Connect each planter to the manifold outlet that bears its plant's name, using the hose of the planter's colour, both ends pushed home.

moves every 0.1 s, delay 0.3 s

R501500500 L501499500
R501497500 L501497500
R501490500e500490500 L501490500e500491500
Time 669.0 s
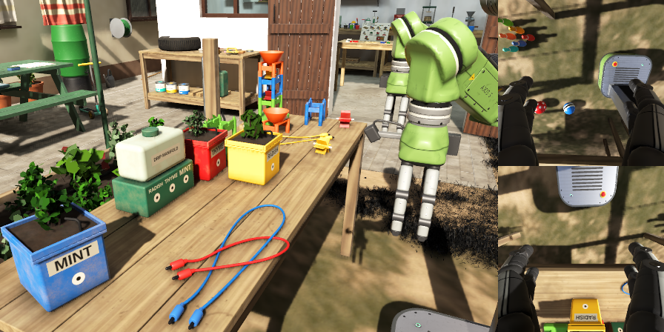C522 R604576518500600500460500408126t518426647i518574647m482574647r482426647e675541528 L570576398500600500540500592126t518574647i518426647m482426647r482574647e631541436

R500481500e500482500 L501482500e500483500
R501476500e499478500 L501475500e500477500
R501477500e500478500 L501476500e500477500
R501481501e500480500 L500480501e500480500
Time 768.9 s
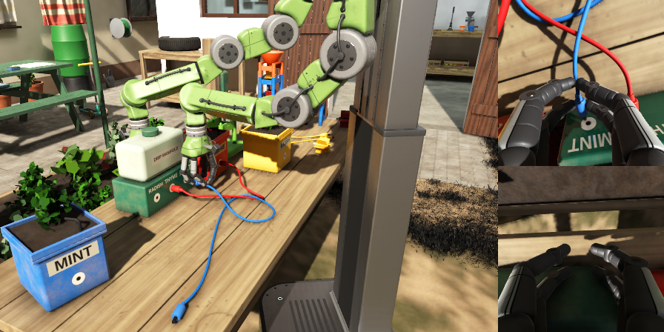C522 R418622544505600498544500590026t518479647i518521646m482522646r482478646e485529559 L464620521501600499432501427000t519500645i518485646m482486646r482513646e531552484

L500497498500499499500
R500499500 L500494497499497499500
R501499500 Lt500479486
R502499500 L499498500
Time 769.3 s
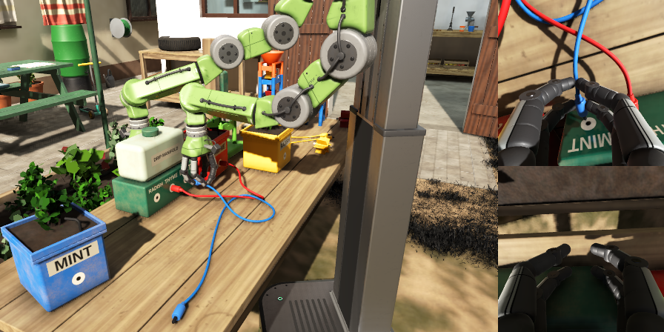C522 R418622545505600498544500590026t518479647i518521646m482522646r482478646e485529559 L464620521501600499432501427000t519499644i518485646m482486646r482513646e531552484

R504499499 L498499502500500499500
R504499498 L497499502
R504499498 L496499502
R503499499 L495500503
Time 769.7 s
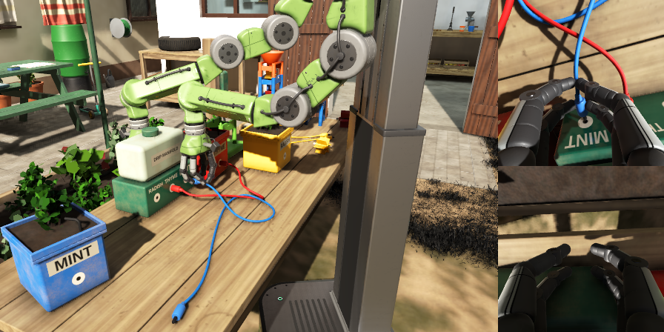C522 R418622545505600498544500590026t518479647i518521646m482522646r482478646e485529559 L463619520502600499434501425000t519499644i518485646m482486646r482513646e530552484

L493500504500500501500r500464478
R501500500 L493501504
hold
hold
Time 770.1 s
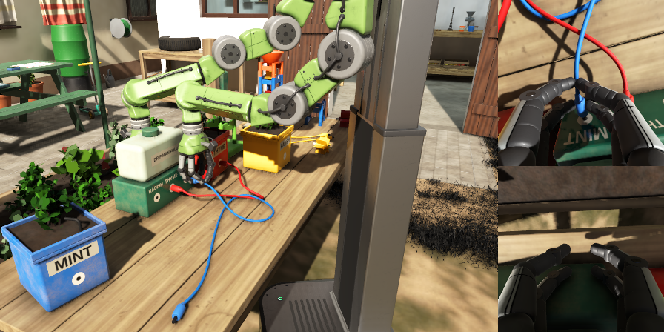C522 R419622544505600498544500590026t518479647i518521646m482522646r482478646e486530559 L462619521503600499434501425000t519499644i518485646m482486646r482513646e528551485

hold
hold
hold
R500500501
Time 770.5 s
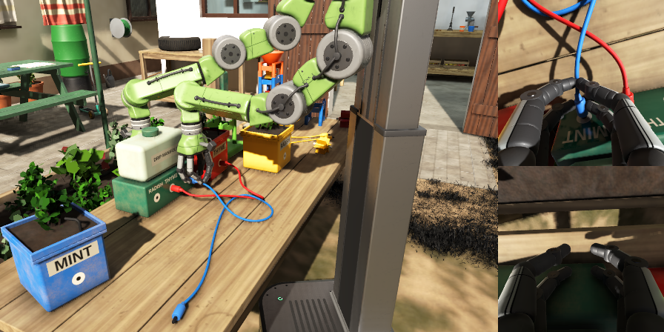C522 R419622544505600498544500590026t518479647i518521646m482522646r482478646e486530559 L461619521503600499434501425000t519499644i518487646m482486646r482513646e527551486

R499500501
hold
hold
hold
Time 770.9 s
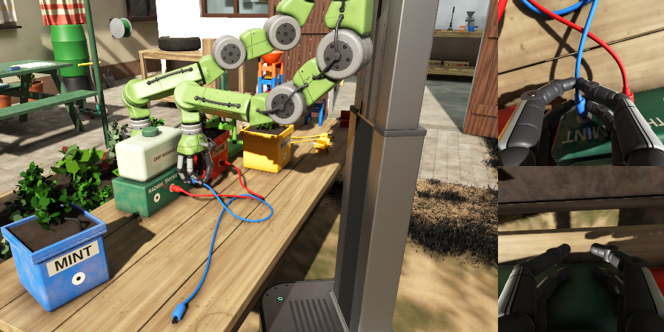C522 R419622544505600498544500590026t518479647i518521646m482522646r482478646e486530559 L461619521503600499434501425000t519499644i518487646m482486646r482513646e527551486

R502500500 L495499503500500501500t499469475i500546462m500551459r500452461
R503501500 L492499504t499463465i500553448m500556445r500446447
R504502499 L490498506t499462464i500553447m500557443r500446446
R504502498 L488497507
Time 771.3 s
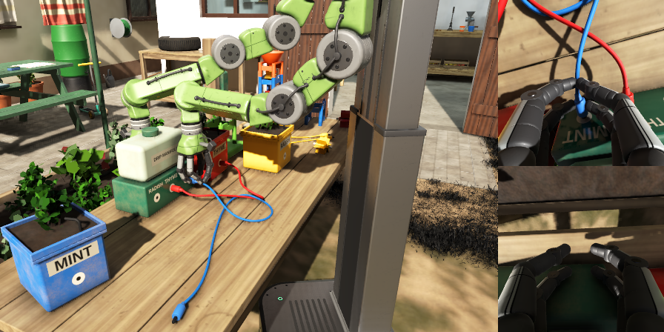C522 R419622544505600498544500590026t518479647i518521646m482522646r482478646e486530559 L461619521503600499434501425000t519499644i518487646m482486646r482513646e527551486

R507503497 L487497507
R510504496 L487496507r500448448
R513505495m500499500 L486495508r500448450
R515506494 L485495509
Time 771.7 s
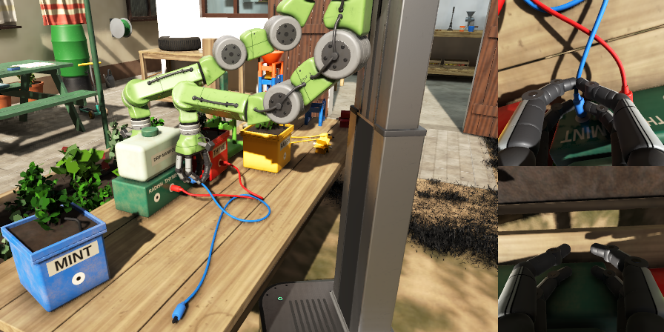C522 R419622544504600498544500590026t518479647i518521646m482522646r482478646e486530559 L460619522504600498434501425000t519499644i518488646m482484646r482510644e525551486

R515506494500501499500 L485494508
Rr500500501
Rm500498500
hold
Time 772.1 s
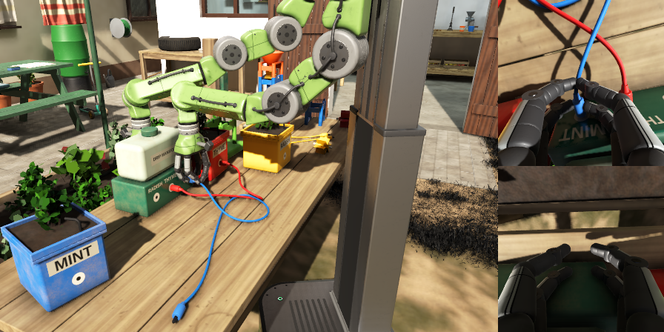C522 R419622544504600498544501590026t518479647i518521646m482523647r482479646e487530559 L459619522503600499436501423000t519499644i518488646m482484646r482510643e525550487

Rm500497500r500499500 L486494508
hold
L487495507
R511505495m500496499r500498500 L490496505
R507503497 L494497503t499463466i500552448m500559444r500449451
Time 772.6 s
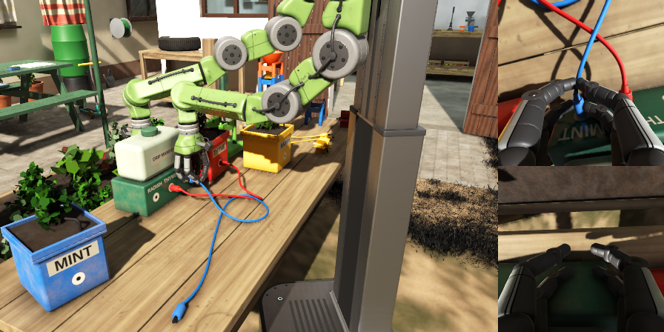C522 R419622544504600497544501590026t518479647i518521646m482523647r482479647e487530559 L459619522503600499436501423000t519499644i518488646m482484646r482509643e525550487

R503501498m500495499 L497498501t499474478i500543465m500550462r500458468
R500500500 L500499499t499500496i500517490m500523489r500485493
R498499500 L501500499t499520502i500493500m500498499r500509502
R497499501 L502500499t499523504i500488502m500494500r500512503
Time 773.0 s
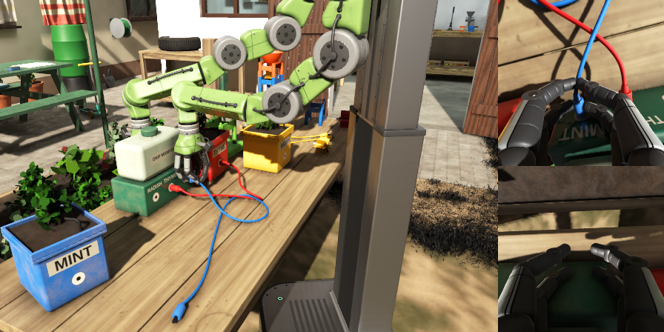C522 R419622544505600497544500590026t518479647i518521646m482523647r482479647e487530559 L459619522502600499435501424000t519499644i518488646m482484646r482509643e525551486

R496499502m500500501 Lt500522503i500484503m500493500r500513502
R497499502m500502501r500501500 L501500498t500508501i500491502r500511502
R499499501 L501500499t501500500i500498500m500498500r500508501
R500499500m500502500 Lt500497500i500501500
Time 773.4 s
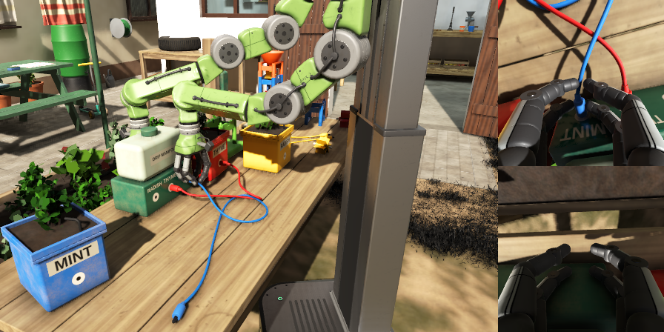C522 R418622544505600498544500590026t518479647i518521646m482519646r482478647e485529559 L459619522502600499434500425013t518515645i518486645m482482646r482515645e526551486

Lm500501500r500502500
hold
Lr500499500
Lr500498500
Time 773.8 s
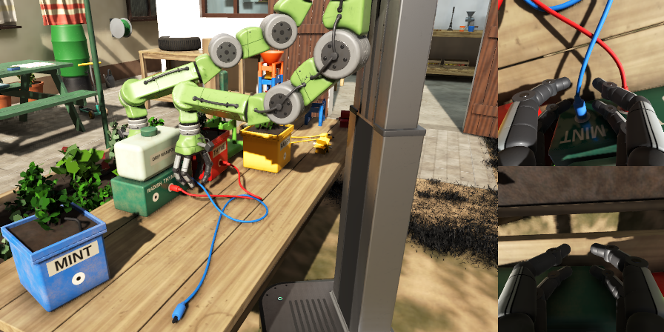C522 R417622545505600498544500590026t518479647i518521646m482521647r482479647e484528559 L459619522502600499434500425028t519522647i518478646m482477646r482526647e526551486

Lr500498500
R502499499 Lr500498500
Lr500498499
Lr500498499
Lr500498499
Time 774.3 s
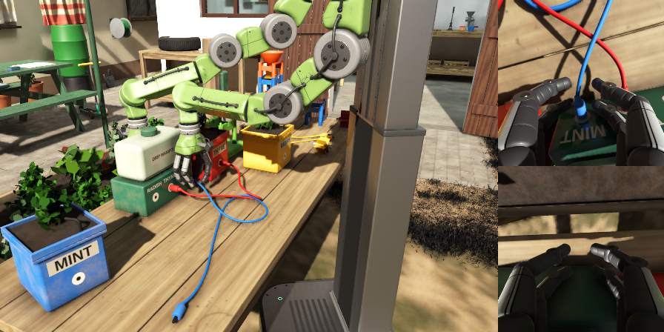C522 R417622545505600498544500590026t518479647i518521646m482522647r482479647e484528559 L459619522502600499434500425027t518522647i518478646m482478646r482524647e526551486

hold
R502495500 L501497499r500499500
R502488501500499501500 L502492499500498500500
R501480502500498501500e506501502 L503489497500494500500
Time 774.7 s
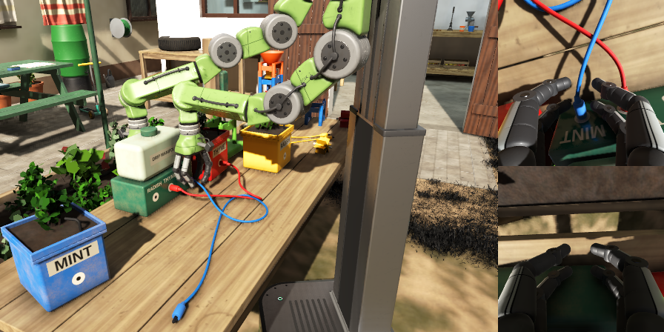C522 R417622545505600498544500590026t518479647i518521646m482522647r482479647e484528559 L459619522502600499434500425027t518522647i518478646m482478646r482522646e526551486

R501474503500497500500 L505488495501488500500
R500469504500495500500 L507490492500482500500
R500467505500494500500 L509492489500476500500
R499463506500493500500 L510494487500472500500
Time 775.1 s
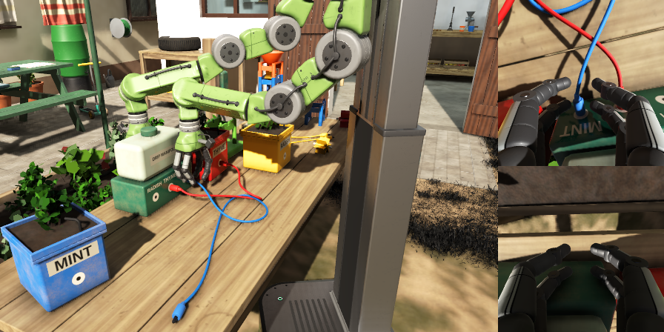C522 R417616545504600498543500590026t518479647i518521646m482522647r482479647e486529559 L460616521502600499439501421027t518522647i518478646m482478646r482521646e527551486

R499458507501492500500 L510495486500469500500
R498453508501490500500 L510495486500469500500
R499451509500489500500 L510495486500469500500
R498450510500489500500 L509496487500471500500
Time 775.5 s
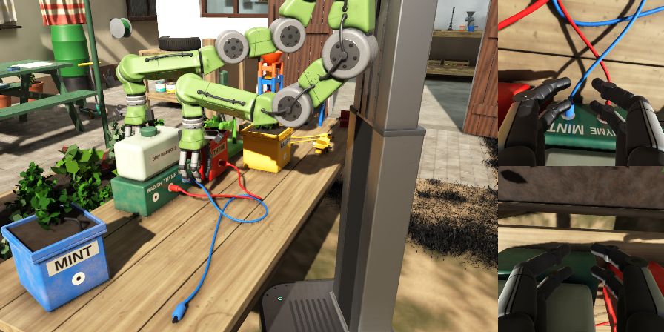C522 R416602548503600498534501594026t518479647i518521646m482522647r482479647e489526561 L463613517502600500470501405027t518522647i518478646m482478646r482521646e531552483

R498450510501489500500 L507496489499474500500
R498456509501491501500e497484503 L506497491499480500500
R499468507500493500500 L504497494500487500500
R500483504500496500500 L503499497500493500500
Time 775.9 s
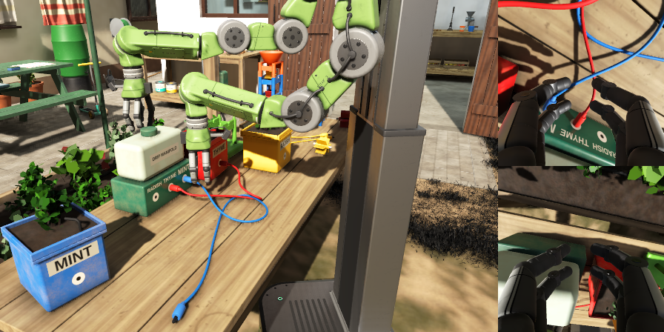C522 R415582551503600499520500598026t518479647i518521646m482522647r482479647e490518562 L467611511502600501513501401027t518522647i518478646m482478646r482521646e536554479

R500492501 L501499499
hold
hold
hold
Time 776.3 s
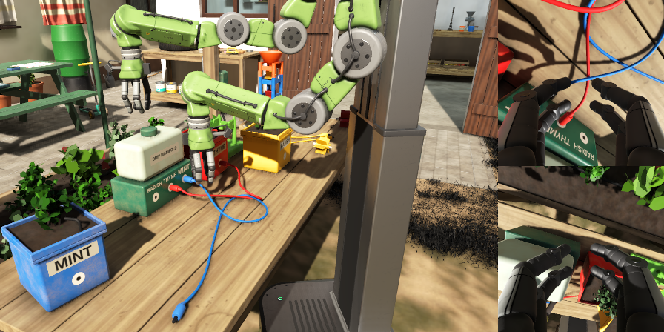C522 R414571554502600500511500599026t518479647i518521646m482522647r482479647e490513563 L468611509501600501530501405027t518522647i518478646m482478646r482521646e538554478

B500502500
B501509500
B503518500
B504528500
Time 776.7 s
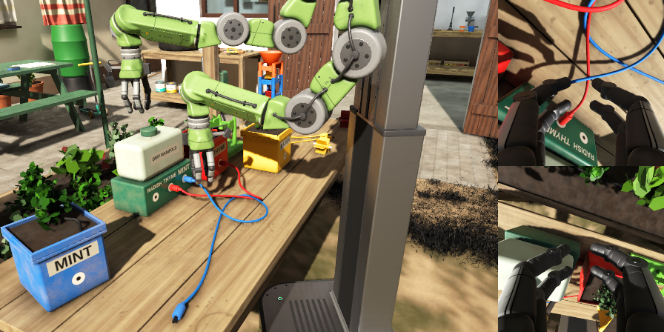C522 R414571554502600500511500599026t518479647i518521646m482522647r482479647e490513563 L468610509501600501529500404027t518522647i518478646m482478646r482521646e538554478

B505538500
B506547500
B507553500
B507558500
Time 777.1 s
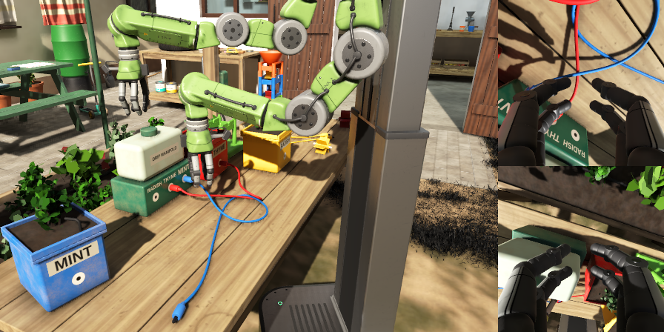C522 R414571547502600499511501599026t518479647i518521646m482522647r482479647e489513557 L467610502501600500529500404027t518522647i518478646m482478646r482521646e537554472

B508563500
B509566500
B509568500
B509568500
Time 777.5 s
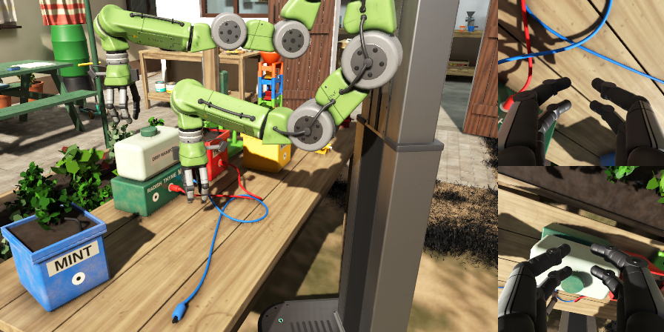C522 R413571523502600500511500599026t518479647i518521646m482522647r482479647e488513535 L467611478501600501529500404027t518522647i518478646m482478646r482521646e537554450

B509568500
B508565500
B508560500
B507554500
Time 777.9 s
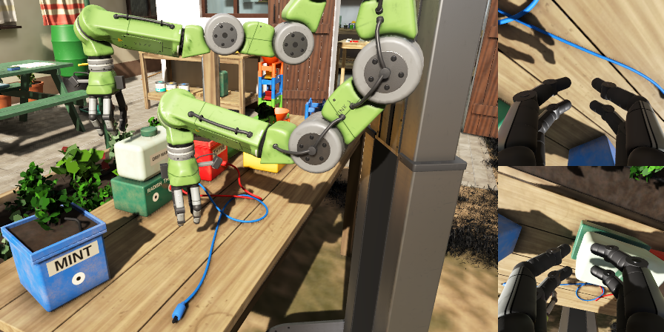C522 R411571495502600500511500599026t518479647i518521646m482522647r482479647e487513508 L465611450501600501529500404027t518522647i518478646m482478646r482521646e535554422

B506548500
B505540500
B504531500
B503521500
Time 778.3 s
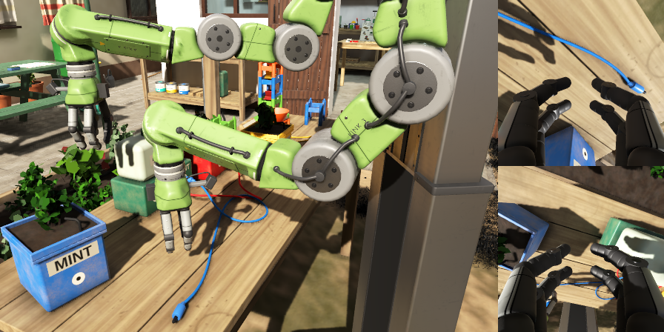C522 R410571469502600500511500599026t518479647i518521646m482522647r482479647e486513482 L464611425501600501529501404027t518522647i518478646m482478646r482521646e534554397

B502512500
hold
hold
hold
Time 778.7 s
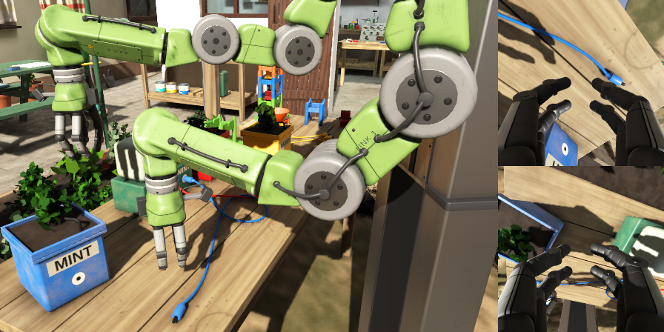C522 R409571457502600500511500599026t518479647i518521646m482522647r482479647e485513468 L463611413501600501529501404027t518522647i518478646m482478646r482521646e533554383

hold
hold
hold
hold
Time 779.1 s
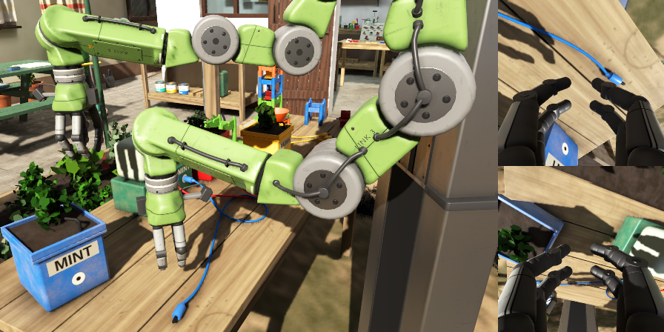C522 R409571458502600500511500599026t518479647i518521646m482522647r482479647e485513467 L463610414501600501529500404027t518522647i518478646m482478646r482521646e533554382

hold
hold
hold
L501494500500499500500
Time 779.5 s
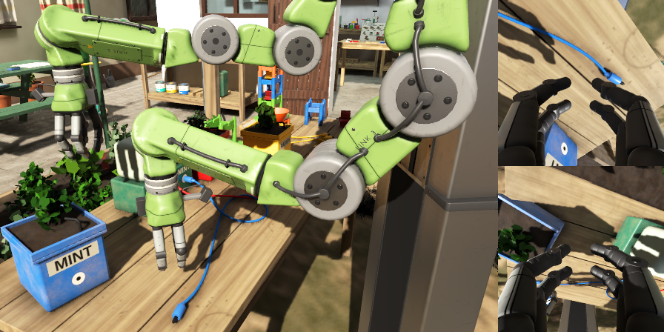C522 R409571458502600500511500599026t518479647i518521646m482522647r482479647e485513467 L463611413501600501529501404027t518522647i518478646m482478646r482521646e533554382

L502488499500498500500
L502485497500494500500
L503487496500489500500
L505491494500482500500
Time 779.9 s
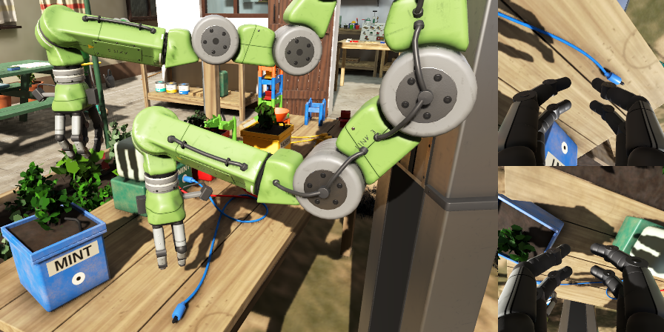C522 R409571458502600500511500599026t518479647i518521646m482522647r482479647e485513467 L463609413501600501530500405027t518522647i518478646m482478646r482521646e533554382

L506494492500477500500
L506498490499473500500
L507502489499470500500
L508506489500468500500
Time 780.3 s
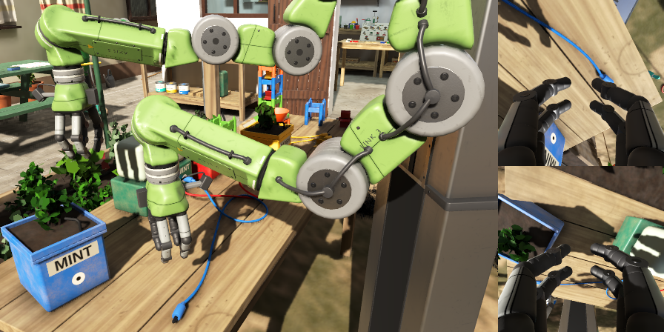C522 R409571458502600500511500599026t518479647i518521646m482522647r482479647e485513467 L465605411501600501548501412027t518522647i518478646m482478646r482521646e534554381

L508509489500469500500
L507512490500471500500
L507514491500473500500
L505516493500478500500
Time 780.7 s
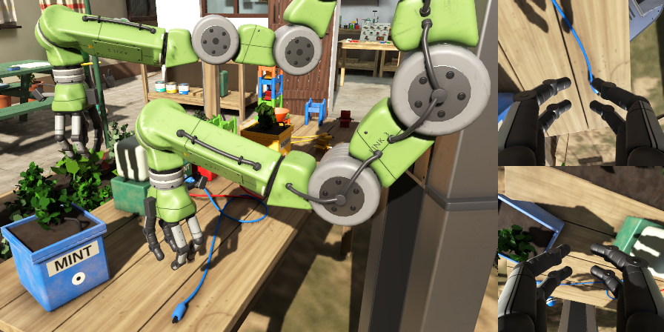C522 R409571458502600500511500599026t518479647i518521646m482522647r482479647e485513467 L467606407501600501580500440027t518522647i518478646m482478646r482521646e538555379

L504517495499484500500
L503516497499491500500
L502514498500496501500
L501509499
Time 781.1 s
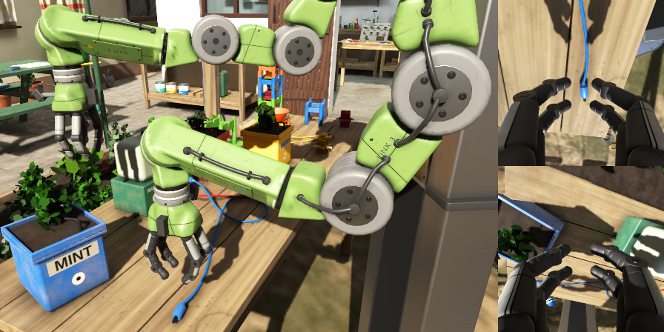C522 R409571458502600500511500599026t518479647i518521646m482522647r482479647e485513467 L469612404501600501596500472027t518522647i518478646m482478646r482521646e541558378

hold
hold
hold
L502505500
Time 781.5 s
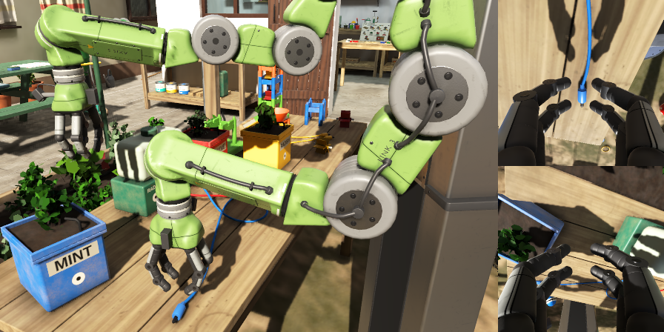C522 R409571458502600500511500599026t518479647i518521646m482522647r482479647e485513467 L470617403500600501597500477027t518522647i518478646m482478646r482521646e543559377

L502512499500500499500
L502519499
L501521499t500497500i500502500m500502500r500498500
L501520500t500495500i500505500m500505500r500496500
